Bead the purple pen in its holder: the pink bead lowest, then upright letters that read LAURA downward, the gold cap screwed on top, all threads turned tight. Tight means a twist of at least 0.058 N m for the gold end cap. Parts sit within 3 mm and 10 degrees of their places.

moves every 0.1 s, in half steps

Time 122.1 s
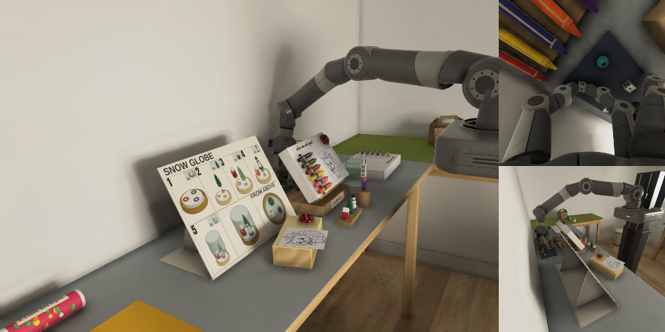C516 R527624637483598499503500400010t500482675i530607670m500516677r470607670e593513567

R500464500i500492505r500492505
R500438497501504498500i500493504
R496418495500508497500
R494406491500516497500
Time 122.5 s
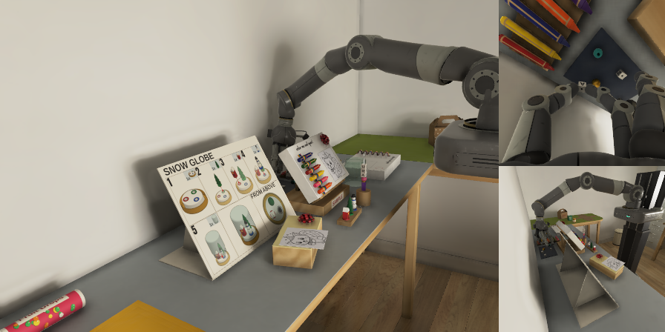C516 R526611637483599500500500400010t500482675i530599675m500516677r470600675e593504565

R497402488499524494500
R503400482499526494500i500498501
R509402477499524494500e495428459
R516404470499522494500
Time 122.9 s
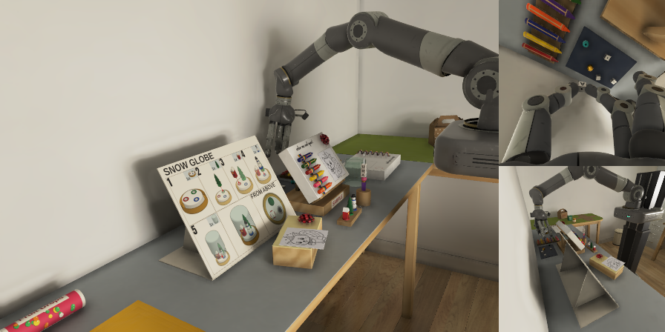C516 R527590633487599503482501402010t500482675i530598675m500516677r470600675e592487557

R522408462498518496500
R533414457498516496500
R544422453498512496500
R550430444498510499500
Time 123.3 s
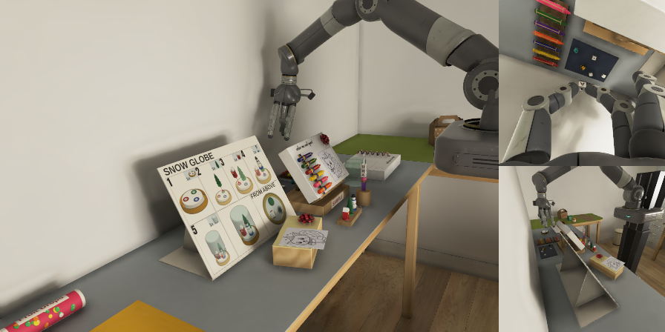C516 R534571624489599504469501405010t500482675i530597676m500516677r470600675e597468547

R555438441498508499500
R560446437498508499500
R564456435498508499500
R569470431498508499500
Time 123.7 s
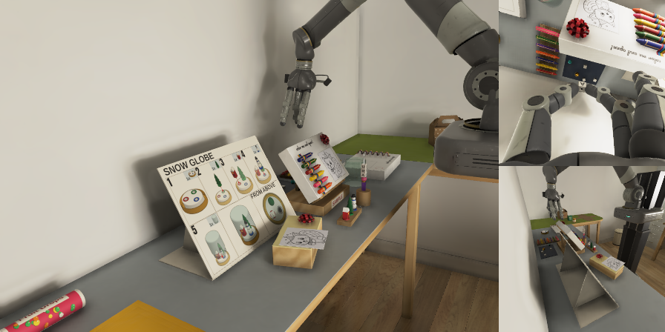C516 R547559611489599505463501407010t500482675i530597676m500516677r470600675e608451534

R574480430498506499500
R576490431500506500500
R576498431499506502500
R576508431499504502500
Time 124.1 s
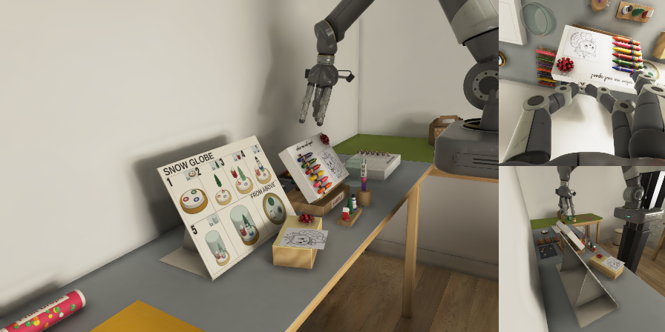C516 R563556595488599506458500409010t500482675i530597676m500516677r470600675e621439520

R576514434500504500500
R574520435500504500500
R574526435499504502500
R575530436499502502500
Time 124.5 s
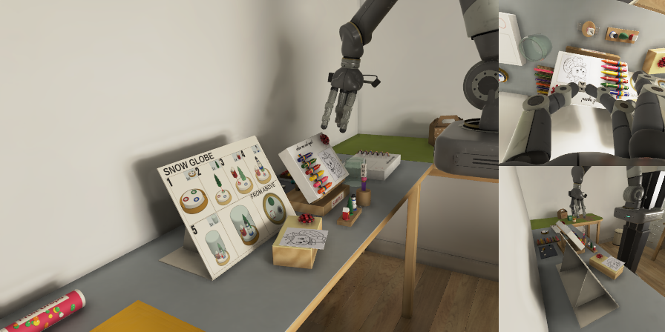C516 R580560581486599507456500410010t500482675i530597676m500516677r470600675e632433509

R572534441500502503500
R559544451
R546550464500500500500
R524548480
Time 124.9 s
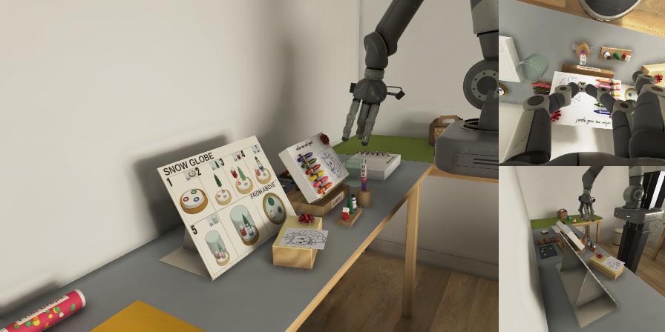C516 R593570570484598508455500411010t500482675i530597676m500516677r470600675e638431504

R509540494500498500500
R501524498
R500508500
hold
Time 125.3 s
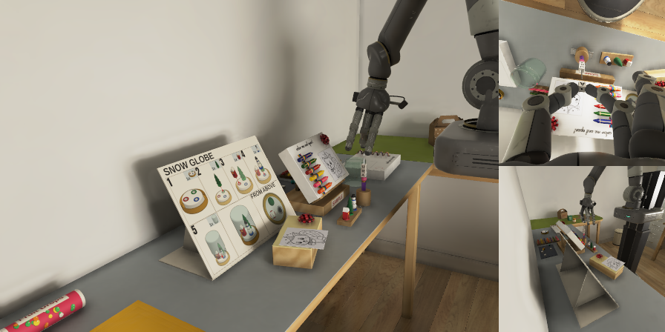C516 R594575569484598508456500410010t500482675i530597676m500516677r470600675e636432508

hold
hold
R499504502
R500508500
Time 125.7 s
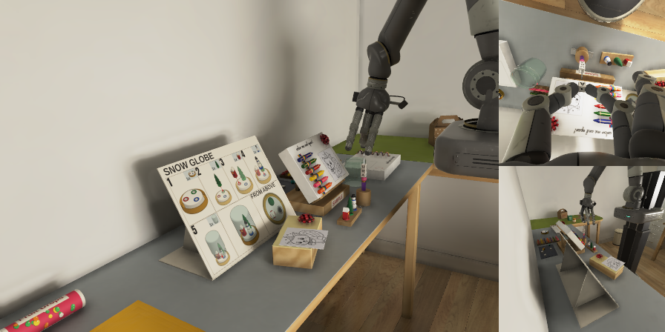C516 R594575569484598508456500410010t500482675i530597676m500516677r470600675e636432508

R500510500500498500500
R498510499
R498508499
R500506500
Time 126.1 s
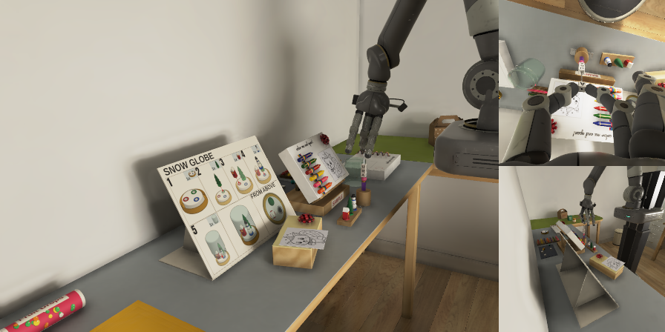C516 R594578569484598508456500410010t500482675i530597676m500516677r470600675e635432509

R500508500
R500510500
R500510500
R500508500
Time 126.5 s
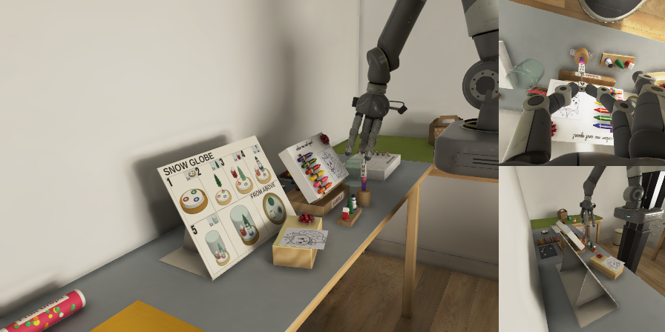C516 R594580569484598508456500410010t500482675i530597676m500516677r470600675e634433511

R500508500
R500508500
R500506500
hold
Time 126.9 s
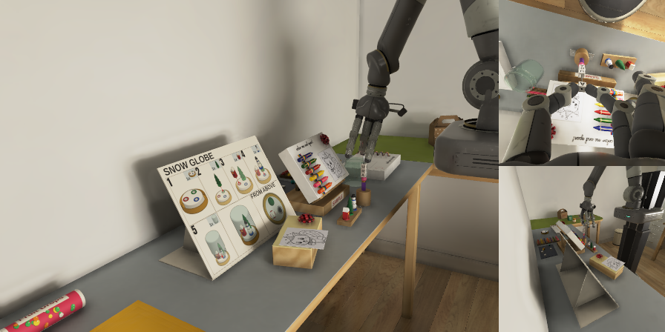C516 R594581569484598508456500410010t500482675i530597676m500516677r470600675e633433512

hold
hold
R500508500
R502520501e482506514
R502528501
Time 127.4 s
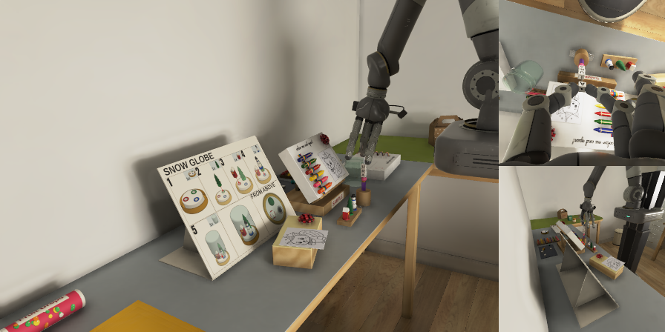C516 R594583569484598508456500410010t500482675i530597676m500516677r470600675e631434514

R502530501
R504526501
R503518500
R501510498
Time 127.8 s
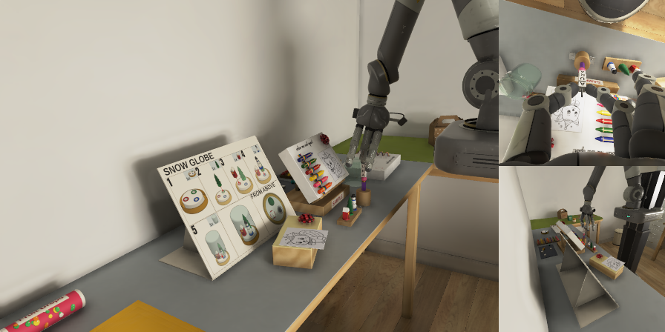C516 R595589570484598508456500410010t500482675i530597676m500516677r470600675e628436519

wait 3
Rt500506498m500490497
Rt500502499m500497499
Rt500499500m500501500
Rt500498500m500502500
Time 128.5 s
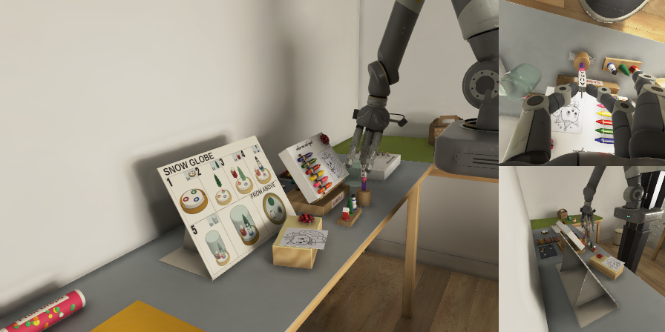C516 R595589569484598508456500410013t500481675i530597676m500517678r470600675e628436519

Rt500497500m500503500
Rt500496500m500503500
hold
Rt500497500i500513492m500503500r500512492
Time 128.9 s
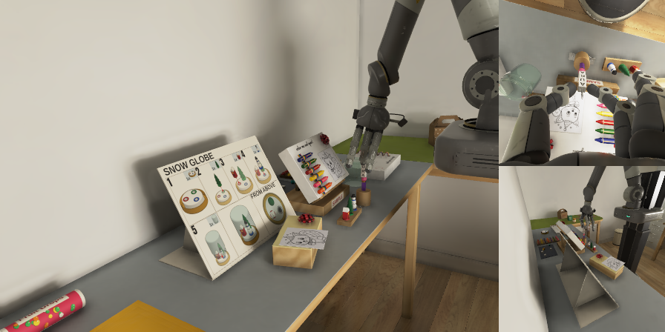C516 R595589569484598508456500410020t500477676i530598676m500520678r470600675e628436519

Ri500517490r500518488
Ri500516490r500519487
Rt500499500i500515489r500514490
Ri500511491m500501500r500508493
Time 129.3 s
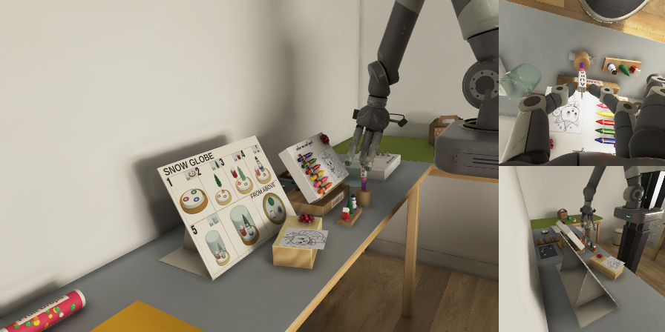C516 R595589569484598508456500410023t500476676i530618663m500522678r470622660e628436519

Ri500508493r500504496
Ri500505496r500503497
hold
R500496500
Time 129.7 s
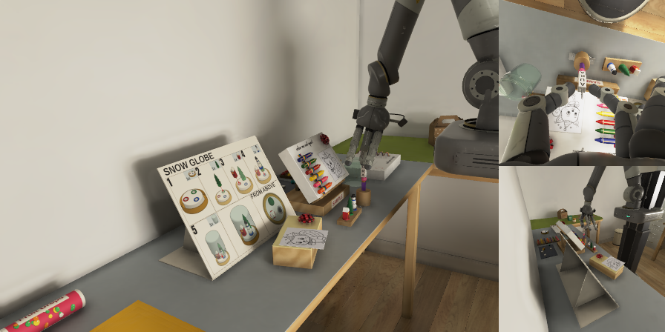C516 R595589569484598508456500410024t500476676i530625657m500523678r470621660e628436519

R500476500
R496454502r500505496
R486432510
R468422521498500499500r500503497
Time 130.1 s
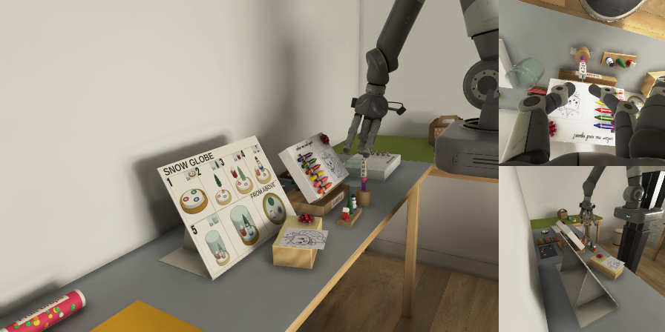C516 R593578571484598508456500410024t500476676i530625657m500523678r470625657e632433512

R440426539498500496500
R418434552498500496500
R408442560498502496500
R405450560498500496500
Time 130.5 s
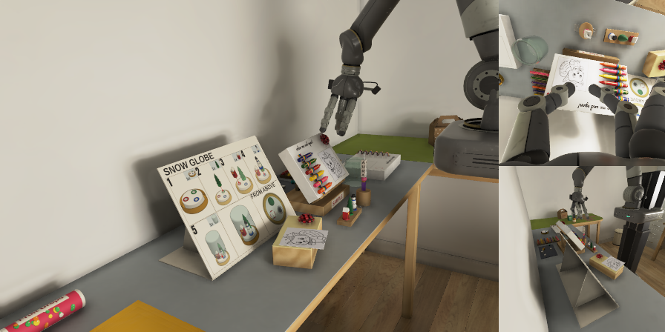C516 R575563582487599506456500410024t500476676i530625657m500523678r470625657e629434512

R403460561498498496500
R399472563
R397492564500498497500
R397510564500498497500e421556556
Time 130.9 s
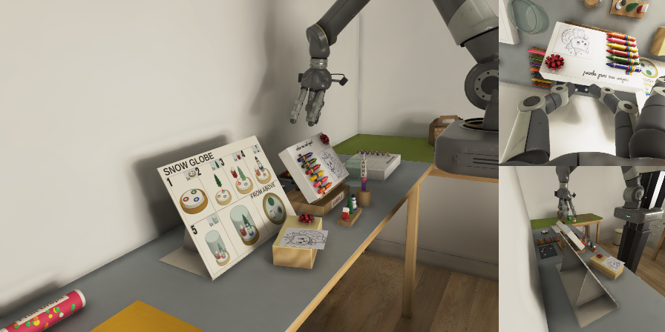C516 R553559596490599504457500410024t500476676i530625657m500523678r470625657e615442522

R400530564500496497500e418566557
R404546562e424576559
R411560557500496500500e430584560
R417572554500494500500e435592557
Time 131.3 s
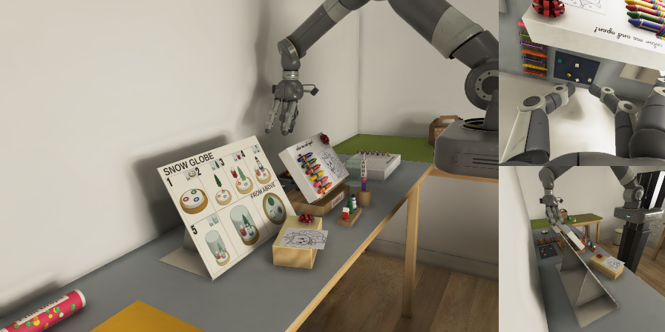C516 R532570608493600503460499408024t500476676i530625657m500523678r470625657e597459535

R425584550502490501500
R433594543502488501500
R444602537502486501500
R452608532503484502500
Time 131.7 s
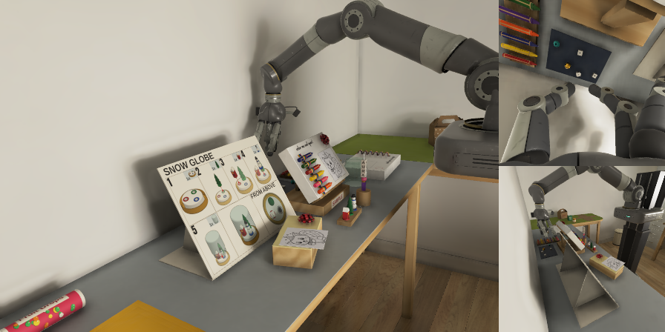C516 R518591617494600502469500405024t500476676i530625657m500523678r470625657e585482547

R461610527502484504500
R469606520502482504500
R480588515502484504500
R487562511502490504500
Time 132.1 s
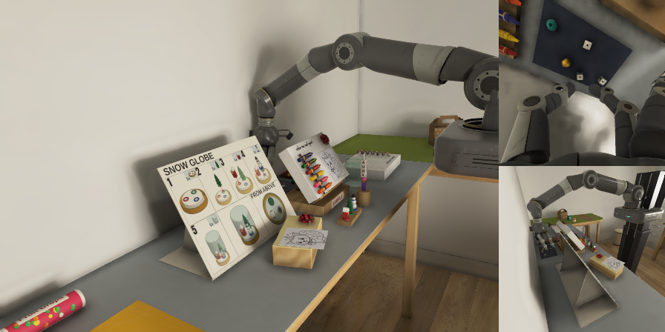C516 R512612621493600501480499402024t500476676i530625657m500523678r470625657e580503553

R495530507
R499508502502498501500
R500500500
hold
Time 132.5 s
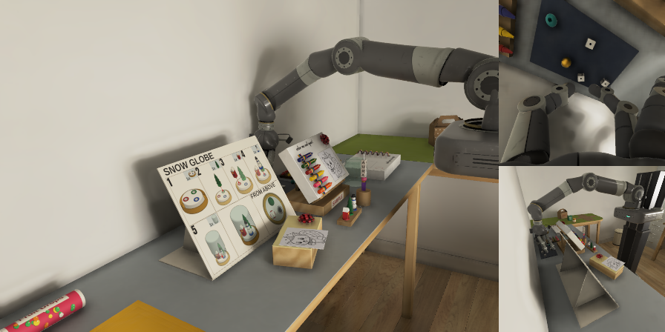C516 R511614621492600502481500402024t500476676i530625657m500523678r470625657e580507554

R502502501
R500510500
R500524500
R500536500
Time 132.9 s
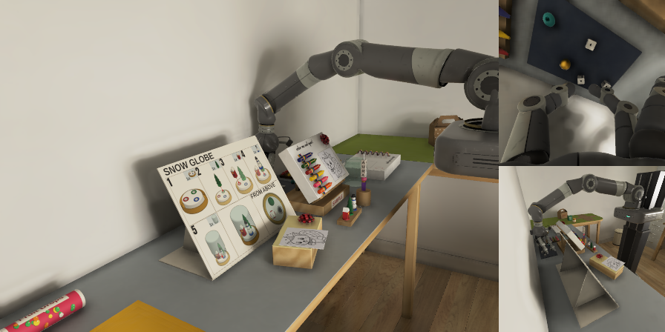C516 R511618621492600502481500402024t500476676i530625657m500523678r470625657e580509555

R502538501
R500532500
R500522500
R500512500
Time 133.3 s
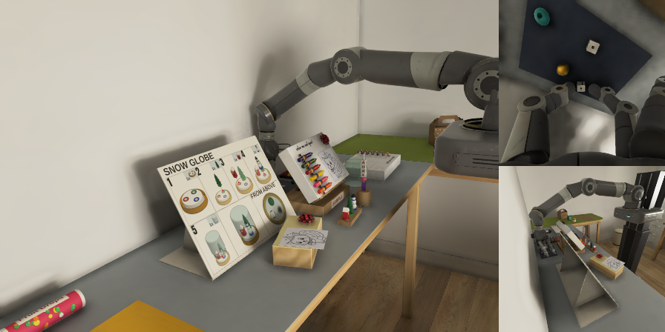C516 R511624621492600502481500402024t500476676i530625657m500523678r470625657e580514555

hold
hold
Rt500503500m500496500
Rt500504500
Rm500496500
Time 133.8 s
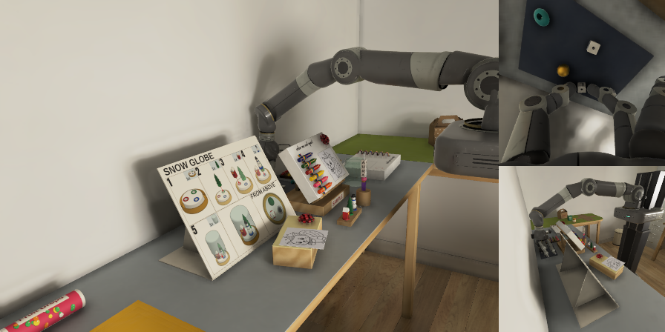C516 R511624621492600502481500402018t500478675i530625657m500520678r470625657e580514555

Rt500504500m500495500
Rt500504500
Rt500504500m500496500
Rt500501500m500497499r500499501
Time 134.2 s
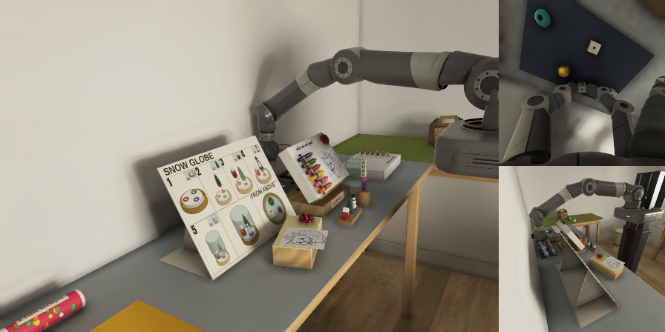C516 R511624621492600502481500402013t500481676i530625657m500517678r470625657e580514555

Rt500504498i500497503m500491496r500494505
R500500500t500508497i500492507m500486494r500493506
Ri500491508r500492506
Rt500509497i500491507m500487495r500492506
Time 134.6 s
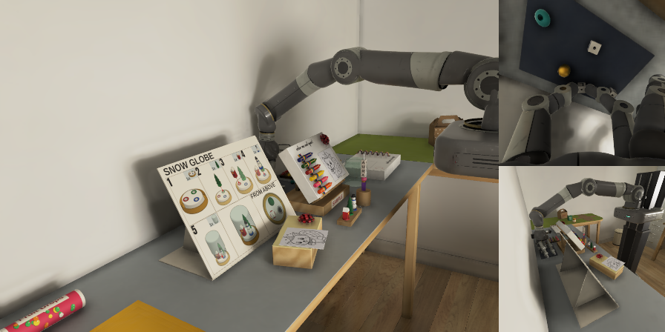C516 R511624621492600502481500402010t500482675i530617664m500515677r470617663e580514555

Ri500491506m500487495r500492506
Ri500492505r500492505
Ri500492505r500492505
Ri500492505r500492505
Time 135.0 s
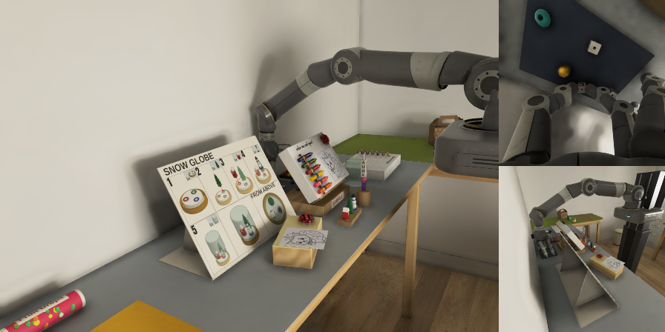C516 R511624621492600502481500402010t500482675i530607670m500515677r470607670e580514555

R500496500i500492505r500492505
R500480500i500494503r500492505
R501460498i500496502r500492504
R504434498500504500500
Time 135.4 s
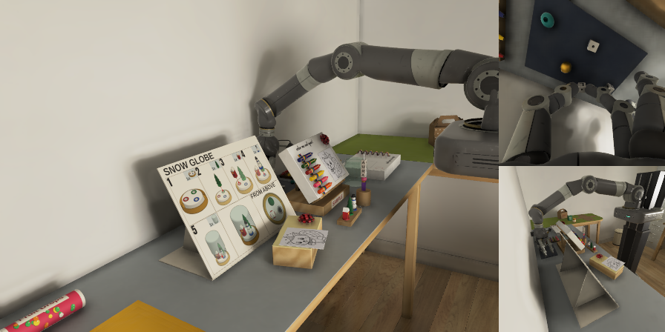C516 R512618621492600502481500402010t500482675i530600674m500515677r470598675e580510555

R506414495498508499500i500497501
R514400490500514497500e503422475
R522398486498518496500i500497501r500498501
R528396481498520496500i500497501
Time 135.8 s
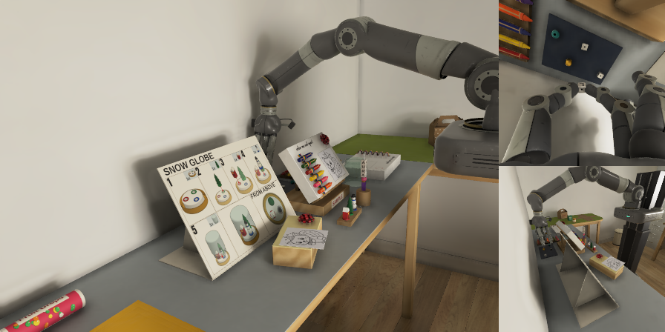C516 R515597619493600502470500405010t500482675i530596676m500515677r470595676e582493550

R535400478498520496500
R542404476498518496500
R548408470496516495500
R556414466498514496500
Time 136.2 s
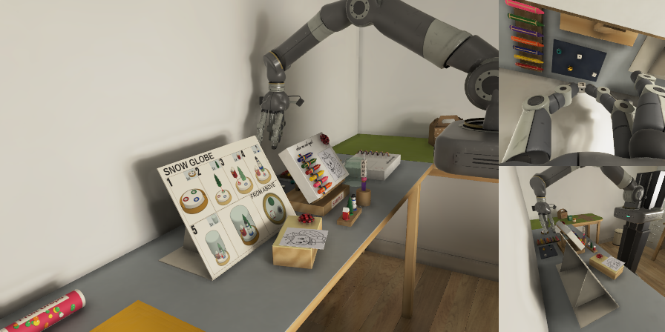C516 R525576613495600502458500409010t500482675i530594676m500515677r470594677e588474543

R562420461498514496500
R570428457498512496500
R575440453498512496500e546426447
R580452449498510499500e550430444
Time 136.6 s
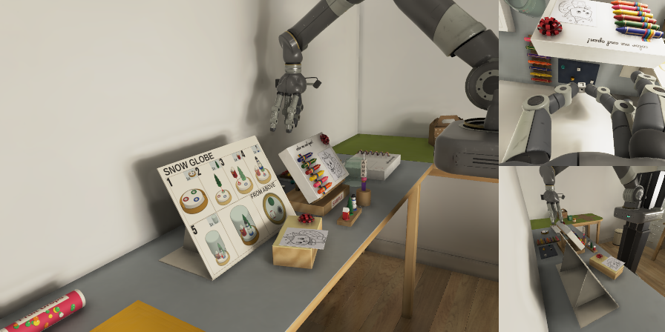C516 R540561603496600502449500414010t500482675i530594676m500515677r470594677e598456532

R586460446498510499500
R589472443498508499500
R589486443500506500500
R591498442500506500500
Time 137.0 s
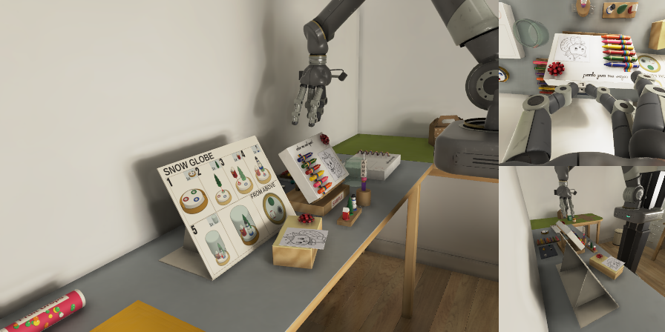C516 R560556591495600503445500417010t500482675i530594676m500515677r470594677e613442520

R591508442500506500500
R591516442500504500500
R589524443500504500500
R588530445
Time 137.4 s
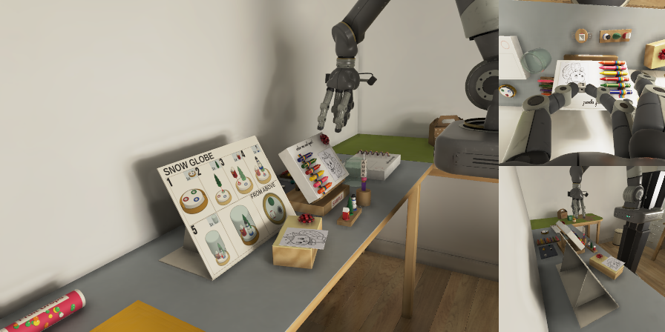C516 R580560578494600504442500419010t500482675i530594676m500515677r470594677e627434510

R584538447502502501500
R570546454502502501500
R554552465500502500500
R530552482
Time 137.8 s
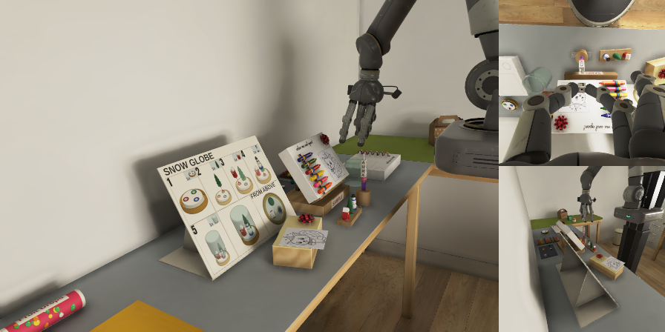C516 R594571570493600505441500419010t500482675i530594676m500515677r470594677e634432505

R511546495500502500500
R501526498
hold
hold
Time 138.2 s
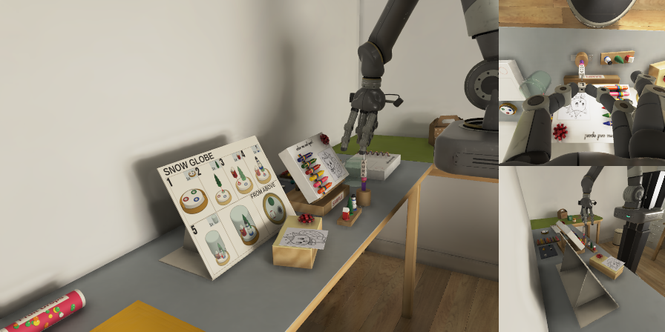C516 R594575569493600506440500420010t500482675i530594676m500515677r470594677e631433508

hold
R499502502
R500506500500498500500
R500508500
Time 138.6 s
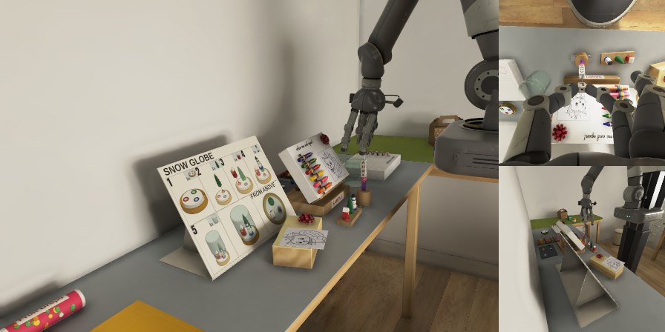C516 R594576569493600506441500419010t500482675i530594676m500515677r470594677e631433509

R500508500500498500500
R500508500500498500500
R500508500500498500500
R500508500500498500500
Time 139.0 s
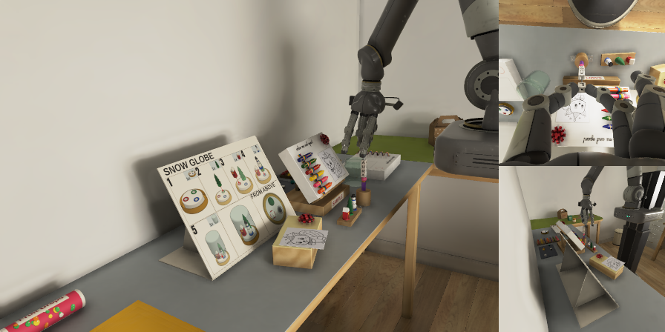C516 R594578569493600505442500418010t500482675i530594676m500515677r470594677e630433510

R500508500
R500510500
R500510500
R500510500
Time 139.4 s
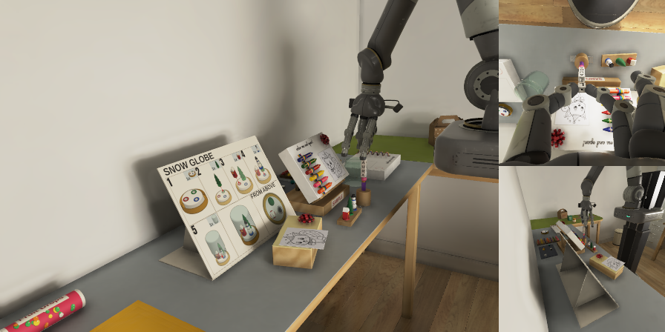C516 R594580569493600505442500418010t500482675i530594676m500515677r470594677e629434511

R500510500
R500508500
hold
R501502498
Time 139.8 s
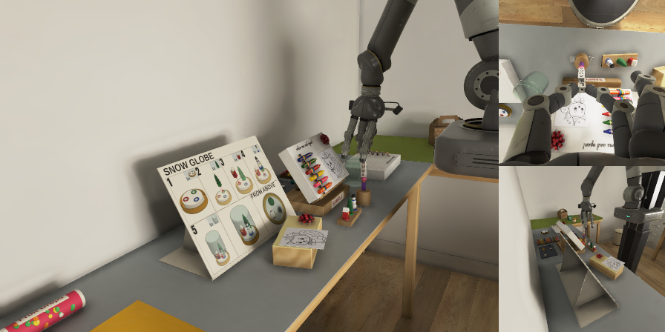C516 R594581569493600505442500418010t500482675i530594676m500515677r470594677e628434512

hold
R500500500
hold
hold
R500510500
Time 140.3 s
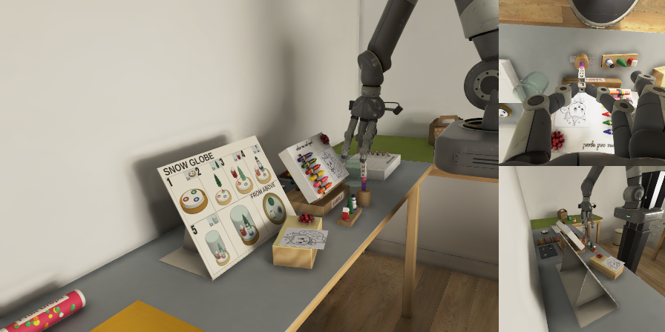C516 R594582569493600505442500418010t500482675i530594676m500515677r470594677e628434512

R502518501
R502520501
R501516498
R501510498
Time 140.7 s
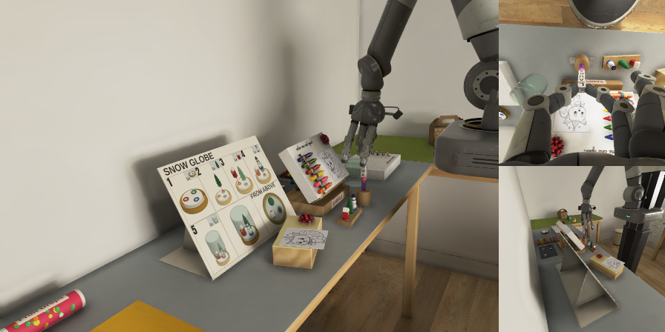C516 R594586569493600505442500418010t500482675i530594676m500515677r470594677e625436515

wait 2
Rt500507498m500490497
Rt500502499m500497499
Rt500499500m500501500
Rt500498500m500502500
Rt500496500m500503500
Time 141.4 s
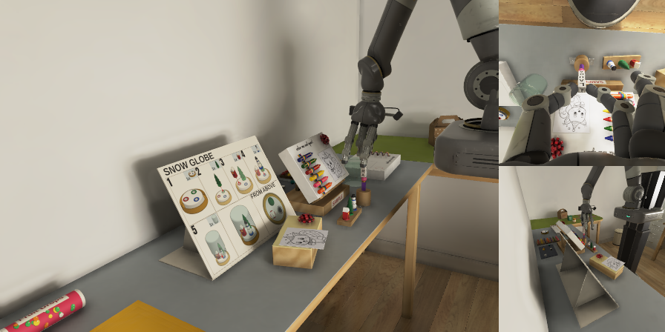C516 R594586569493600505442500418013t500481676i530594676m500517678r470594677e625436515

Rt500496500m500503500
Ri500502499m500503500r500502499
Rt500497500i500515492m500503500r500516491
Ri500520489r500520488
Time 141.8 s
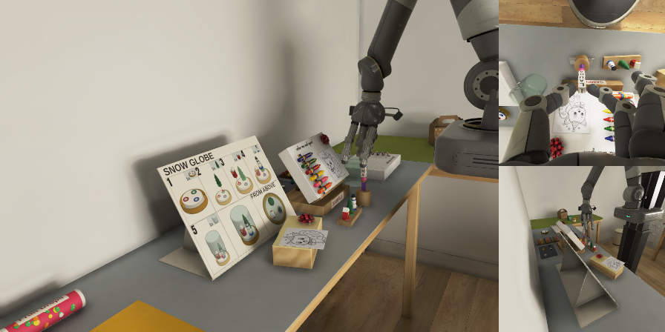C516 R594586569493600505442500418021t500477676i530598674m500521678r470598675e625436516

Ri500520488r500519488
Ri500516489m500501500r500514490
Ri500511492r500510492
Rr500508494
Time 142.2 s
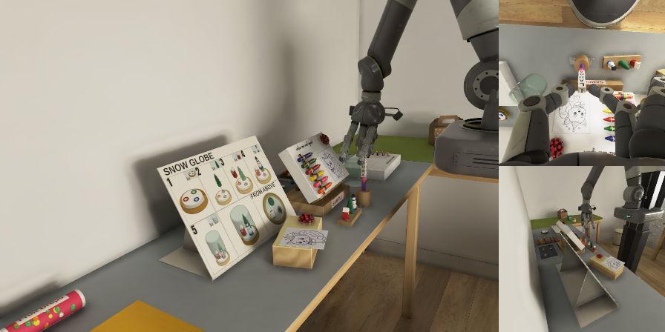C516 R594586569493600505442500418023t500476676i530622660m500522678r470619661e625436516

Ri500503497
hold
R500496500i500503497
R500478500i500504496
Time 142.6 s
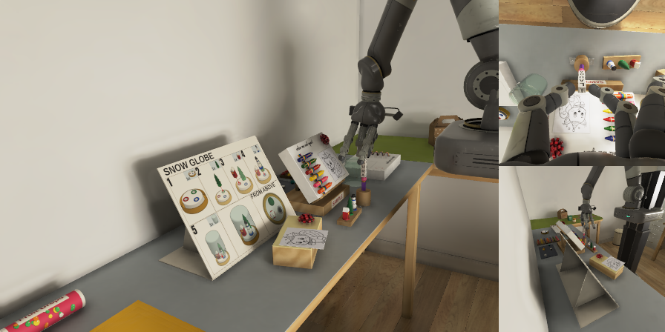C516 R594586569493600505442500418023t500476676i530622660m500522678r470625657e625436515

R495456504
R478440517498498499500
R457432533
R435432550498496496500
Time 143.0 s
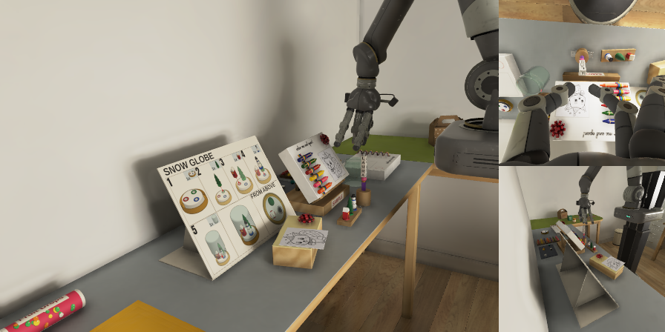C516 R590573573493600505443500418023t500476676i530622660m500522678r470624657e629434510

R424438559498494496500e464512513
R415448564497494498500
R411456567498494496500
R411468569498494496500
